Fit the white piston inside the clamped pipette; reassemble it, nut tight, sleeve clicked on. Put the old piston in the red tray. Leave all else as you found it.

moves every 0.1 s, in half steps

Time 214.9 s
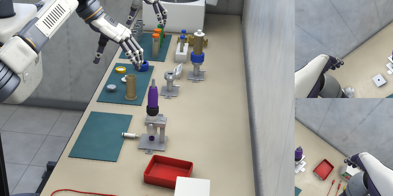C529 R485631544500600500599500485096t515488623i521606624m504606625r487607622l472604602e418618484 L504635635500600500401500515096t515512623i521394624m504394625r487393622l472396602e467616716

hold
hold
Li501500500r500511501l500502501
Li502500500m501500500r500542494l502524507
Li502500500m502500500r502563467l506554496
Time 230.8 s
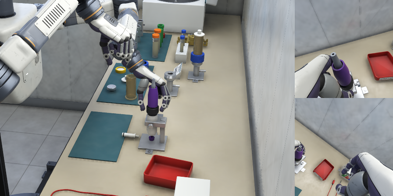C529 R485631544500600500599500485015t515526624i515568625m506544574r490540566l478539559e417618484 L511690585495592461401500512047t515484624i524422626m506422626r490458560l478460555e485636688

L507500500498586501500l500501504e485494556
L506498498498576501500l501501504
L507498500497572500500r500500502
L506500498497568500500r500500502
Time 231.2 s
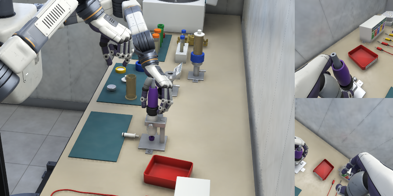C529 R484631544500600500599500485015t515526624i515568625m506544574r490540566l478539559e417618484 L511690585475591468420500560047t515484624i524422626m506422626r490460565l479461559e483636695

L508500497500568500500l500500501
Re501500502 L506500495500572500500e511578472
L504500495500580500500e513596450
L501502494500586500500
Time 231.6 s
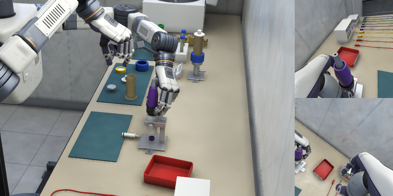C529 R485631544500600500599500485015t515526624i515568625m506544574r490540566l478539559e418618484 L511690584462591484460499592047t515484624i524422626m506422626r490460566l479461560e485650690

L500500493499598498500
L498500491499606498500
L498500491497594500500
L498500494500572500500
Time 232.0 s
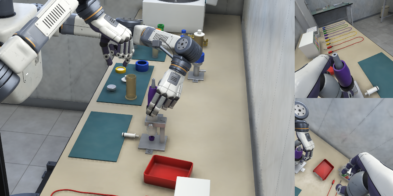C529 R485631543500600500599500485015t515526624i515568625m506544574r490540566l478539559e418618484 L511690584460591509524501597047t515484624i524422626m506422626r490460566l479461560e487654666

L500500500502542499500
hold
hold
hold
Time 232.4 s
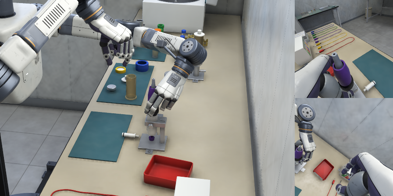C529 R485631544500600500599500485015t515526624i515568625m506544574r490540566l478539559e418618484 L511690584462591515537500593047t515484624i524422626m506422626r490460566l479461560e486653657

L500500500500500500500
Lt500495500i500506500m500506500
hold
Lt500495500i500506500m500506500
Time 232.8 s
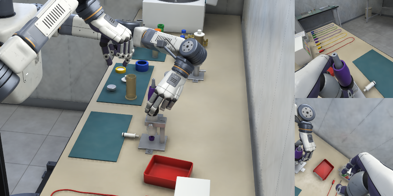C529 R485631544500600500599500485015t515526624i515568625m506544574r490540566l478539559e418618484 L511690584462591515537500593039t515481624i524427626m506427626r490460566l479461560e486653657

Lt500496500i500506500m500506500
Lt499500500i500506500m500503500
Lt500494499i499504499m500504498
Lt501483496i499508498m500508497r500500497l500500498
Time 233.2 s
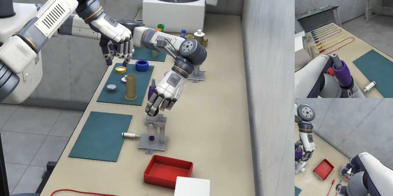C529 R484631543500600500599500485015t515526624i515568625m506544574r490540566l478539559e417618484 L511690584462591515537500593034t515479624i524431626m506430625r490460566l479461560e486653657

Lt502472492i498512496m499512495l501500497
L503500500500494500500t503472491i498513496m499513495r500500497
L503500500500474500500t502472492i498515496m499515495r500500497l501499497e505498546
L502500503500448500500r500500497
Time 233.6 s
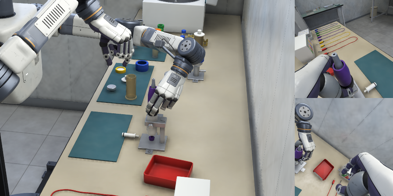C529 R484631544500600500599500485015t515526624i515568625m506544574r490540566l478539559e418618484 L511690584461591512531500595032t516478624i524431625m506431625r490460562l479461556e487653660

L503500508500418500500r500500497l500500498
L503500508500400500500t502471491r500500497l500500498
L502500509500400500500e486474625
L500500507500408500500r500499498l500499498e484446599
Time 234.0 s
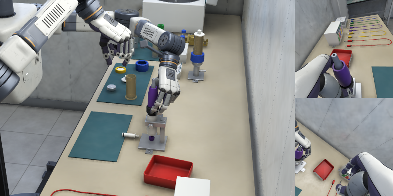C529 R484631544500600500599500485015t515526624i515568625m506544574r490540566l478539559e417618484 L511690584462592486464499593032t516478624i524432626m506431625r490460558l479460553e486653685

L500500507500414500500
L499500506497422500500
L498500504497430500500t501471491r499499499l500499499e489434526
L496500505500434500500
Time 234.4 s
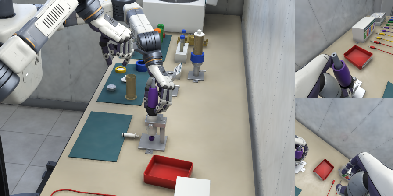C529 R484631544500600500599500485015t515526624i515568625m506544574r490540566l478539559e418618485 L511690585475591468422500563032t515478624i524432626m506431625r490459557l478459552e483640695

L495500504501430502500
L495500504501426502500m500514495r500499499
L495500504498424501500
L494500502498412501500e513490438
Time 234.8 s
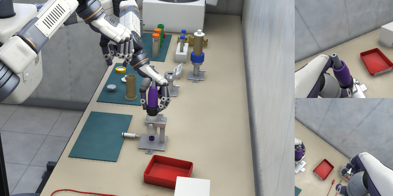C529 R485631544500600500599500485015t515526624i515568625m506544574r490540566l478539559e418618484 L511690585493591460401500516032t515477624i524432626m506430625r490458556l478458551e484635692

L493500500500394500500
L492500499500386500500
L490500497500384500500e508498361
L492500496500404500500
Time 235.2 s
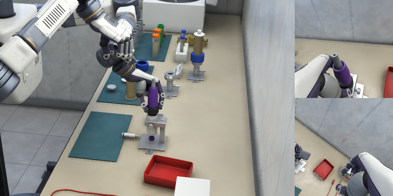C529 R485631544500600500599500485015t515526624i515568625m506544574r490540566l478539559e418618485 L511690585523591466417500444032t514477624i524432626m506430625r490458556l478458551e487634671

L493500498501428502500
L494500499501458502500
L497500500501482502500
L497500500
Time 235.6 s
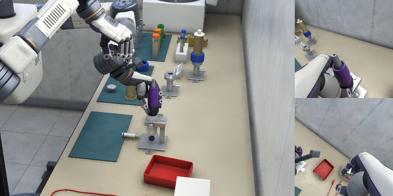C529 R485631544500600500599500485015t515526624i515568625m506544574r490540566l478539559e418618485 L511690585532591474435501424032t514477624i524432626m506430625r490458556l478458551e486635659

hold
hold
L497500500498502501500t502481495i499510497m500510497
L498500501498508501500t500496499i500502499m500502499
L498500501500526500500t500502500i500498500m500499500
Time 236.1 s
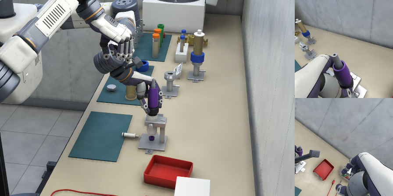C529 R485631544500600500599500485015t515526624i515568625m506544574r490540566l478539559e418618485 L510690585531591473434500425033t515478624i525431626m506429626r490458556l478458551e486635659

L501500502500546500500t499504500i499497500m500497500
L504500502500576500500t499506500i499493500m500494500r500500501l500500501e502488593
L508500504500600500500t500506500i499492500m500493500r500500503
L508500504500612500500t501503500i500495500m500495500r500501503l501502505e488496631
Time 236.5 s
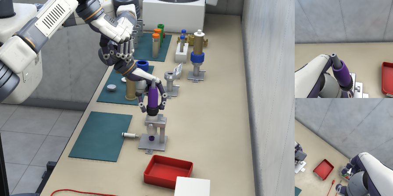C529 R485631544500600500599500485015t515526624i515568625m506544574r490540566l478539559e417618484 L511690584511591461404500473048t514484624i523422626m506422626r490458558l478459552e486634675

L508500504500614500500t501500500i500499500m500499500r500502507l500501504e483508620
L508498501500602500500r500501505l500501502e482502589
L507500500498584501500l500500502e485492554
L506500498498574501500m500501500r500500502
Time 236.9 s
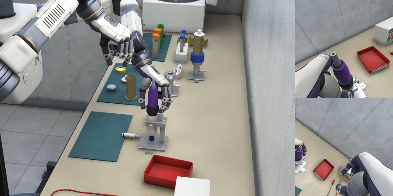C529 R485631544500600500599500485015t515526624i515568625m506544574r490540566l478539559e418618484 L510690585484592463408499538047t515484624i524422626m506422626r490459564l478460557e483633693

L508498497497570500500r500500502
L508498497497568500500l500500502
L508498497499566498500r500500501
L505500496500568500500l501500501e511578482
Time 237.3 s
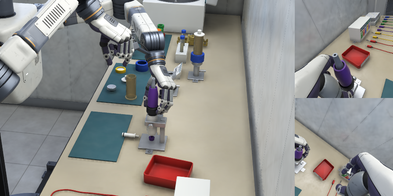C529 R485631544500600500599500485015t515526624i515568625m506544574r490540566l478539559e418618484 L511690585469592474435500576047t515484624i524422626m506423626r490460566l478460559e483637694

L504500495500576500500e515598456
L501502494500586500500l501501501
L501502494499594498500
L498500491499604498500
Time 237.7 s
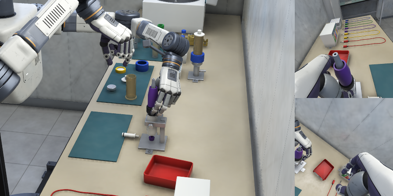C529 R485631544500600500599500485015t515526624i515568625m506544574r490540566l478539559e418618484 L511690584460591496489500599047t515484624i524422626m506423626r490460566l479461560e486653682

L498500491498598501500
L497500492500578500500
L499500498500550500500
hold
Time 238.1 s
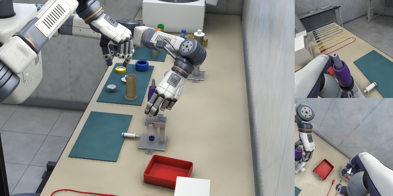C529 R485631543500600500599500485015t515526624i515568625m506544574r490540566l478539559e418618484 L511690584461591514536501593047t515484624i524422626m506423626r490460566l479461560e487653658

hold
L501500502
hold
hold
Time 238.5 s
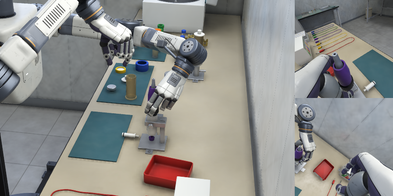C529 R485631544500600500599500485015t515526624i515568625m506544574r490540566l478539559e418618485 L511690584462591514536500593047t515484624i524422626m506423626r490460566l479461560e486652657

hold
L500500500t500495500i500506500m500506500
hold
Li500506500m500506500
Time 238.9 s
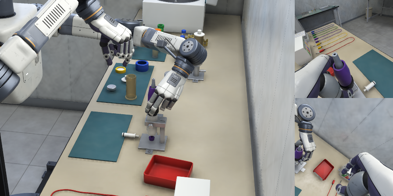C529 R485631544500600500599500485015t515526624i515568625m506544574r490540566l478539559e418618484 L511690584462591515536500593038t515480624i524428626m506428626r490460566l479461560e486652657

Lt500496500i500506500m500506500
Lt500501500i500506500m500501500
Lt500496499i500503499m500503498
Lt501484497i499507498m500508497r500500498l500500498
Lt502473493i498512497m499512496r500500497
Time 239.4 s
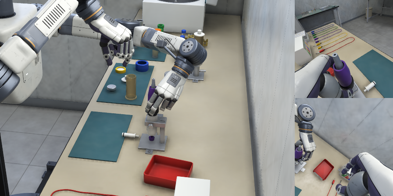C529 R485631544500600500599500485015t515526624i515568625m506544574r490540566l478539559e418618484 L511690584462591515536500593034t515479624i524431626m506430625r490460566l479461559e486652657

L501500502500490500500t502472492i498513496m499513495r500500497l501500497
L501500502500468500500t502471492i498515496m499515495r500500497e506500558
L504500505499440498500r500500497l501499497
L503500508500412500500t502471491r500500497
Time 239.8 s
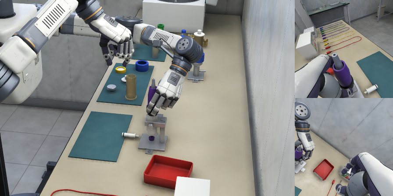C529 R484631544500600500599500485015t515526624i515568625m506544574r490540566l478539559e418618485 L511690584460591507516500599032t516478624i523431625m506431625r490460562l479461556e487653668

L502500509500400500500m500513495r500500497l500500498e490490637
L502500509500402500500r500499497l500500498e486462615
L500500507500412500500e485444586
L499500506498420501500
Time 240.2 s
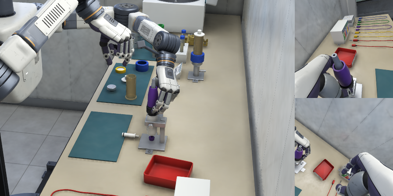C529 R484631544500600500599500485015t515526624i515568625m506544574r490540566l478539559e417618484 L511690584464592482453499588032t516478624i523431626m506431625r490459558l479460553e485647690

L498500504497426500500m500514495r500499498l500499498
L498500504500432500500e489428518
L495500504500434500500t501479494i499511497m500511497
L495500504501430502500t501476493i499513496m500512496r499499499l500499499
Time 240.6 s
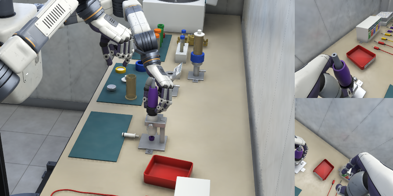C529 R485631544500600500599500485015t515526624i515568625m506544574r490540566l478539559e418618484 L511690585476592468421500561032t516478624i523431626m506431625r490458556l479459551e483634695

L494500502498428501500t501473492i498514496m499514495
L496500501498424501500t502472492i498515496m499515495r499499499e508488461
L493500500500412500500
L493500500501394502500r500499500e517488402
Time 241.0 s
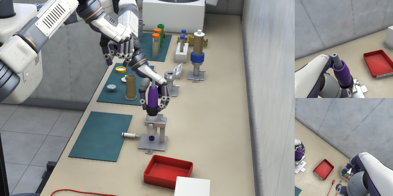C529 R485631544500600500599500485015t515526624i515568625m506544574r490540566l478539559e418618485 L511690585494591460401500515032t515478624i524431626m506430625r490457556l478458551e484631688

L493500498500386500500
L492500496500386500500e508500367
L492500496500404500500e500504380
L494500495501430502500
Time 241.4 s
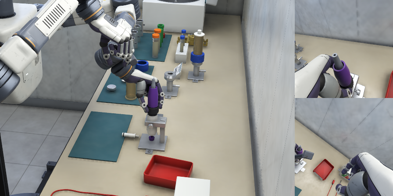C529 R485631544500600500599500485015t515526624i515568625m506544574r490540566l478539559e418618485 L511689585524591466418500442032t514478624i524431626m506430626r490457556l478458551e486631664

L496500498501460502500
hold
L497500500500496500500t504472491
Lt504474492i498514496m500514495
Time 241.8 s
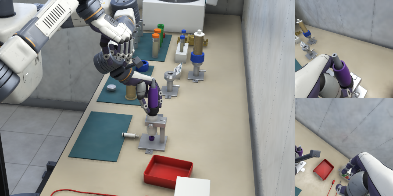C529 R485631544500600500599500485015t515526624i515568625m506544574r490540566l478539559e418618484 L510689585531591474435500424032t514478624i524431626m506430626r490457556l478458551e486632658

Lt503479494i498511497m500512496
Lt502487497i499507498m500507498
L499500498498502501500t500498500i500501500m500501500
L500500500498512501500t499501500i500499500m500498500
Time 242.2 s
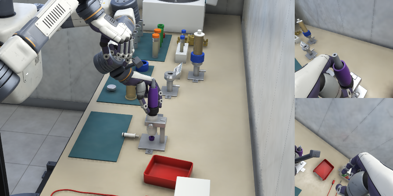C529 R485631544500600500599500485015t515526624i515568625m506544574r490540566l478539559e418618484 L510689585531591473434500425035t515479624i525430626m507429626r490457556l478458551e486632658

L501500502500530500500t500503500i500497500m499497500
L504500502500556500500t500507500i500492500m499493500r500501501l500501501
L507500502500584500500i499492499m500494499r500501502l501503503e500488600
L509500506500604500500t500503500i499495499m500497499r500502506l500501504
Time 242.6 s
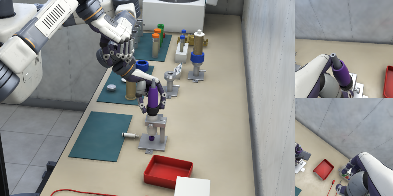C529 R485632543500600500599500485015t515526624i515568625m506544574r490540566l478539559e417618484 L511690584516591463408500460048t514485624i524422625m506422625r490458558l478460553e486631670

L506498505500614500500i499500500r500501504l500501503e487504630
L507500502500610500500t500499500i500501500r500501507l501500505e484510612
L507500500499596498500e484498575
L507500500499580498500r500501503l501500504
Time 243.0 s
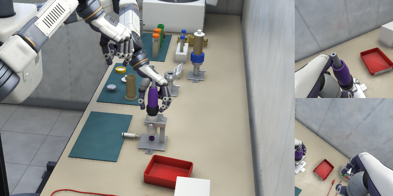C529 R485631544500600500599500485015t515526624i515568625m506544574r490540566l478539559e417618484 L510690585490592461403500523047t514484624i524422625m506422625r490459565l479461558e483631691

L506498498498574501500r500500501l500500502e491490524
L506498498498568501500r500500501
L508496497497564500500
L506500498499562498500e510572500
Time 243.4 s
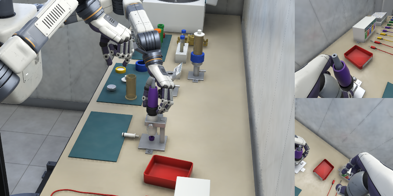C529 R484631544500600500599500485015t515526624i515568625m506544574r490540566l478539559e418618484 L511689585473591470425500566047t514484624i524422625m506422625r490460566l479461559e483633694

L505500496500564500500e514602485
L504502495500576500500e515610456
L504502495500586500500
L500502493499598498500
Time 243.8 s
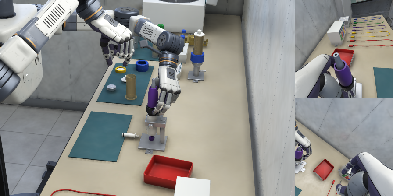C529 R485631544500600500599500485015t515526624i515568625m506544574r490540566l478539559e418618485 L512689584460591490474499597047t514484624i524422625m506422625r490460566l479461559e486651686

L498500491499604498500
L497500492499594498500
L498500494500574500500
L499500498500546500500
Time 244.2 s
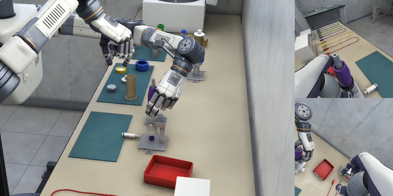C529 R485631543500600500599500485015t515526624i515568625m506544574r490540566l478539559e418618485 L511689584461591512532501595047t514484624i524422625m506422625r490460566l479461559e487653662

L501500502502520499500
hold
L501500502
hold
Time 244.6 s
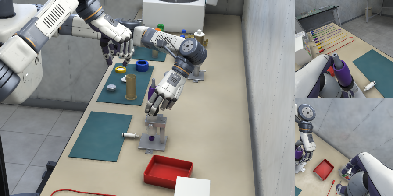C529 R485631544500600500599500485015t515526624i515568625m506544574r490540566l478539559e418618485 L511689584462591515537500593047t514484624i524422625m506422625r490460566l479461559e486652657

Lt501495500i500504500m500504500
hold
Lt500495500i500505500m501504500
Lt500496500i500504500m501504500
